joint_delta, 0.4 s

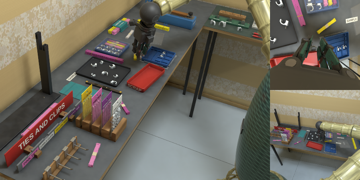R joints 139 46 42 115 -82 -76 -91, 700 -310 87, 19 -25 -95, -56 -82 10, 26. Torso joints 433. Base. Camera 343 949 841, 22 -77 -60, -94 -33 8

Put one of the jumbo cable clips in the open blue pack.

R580618442579431450297494 B500500500
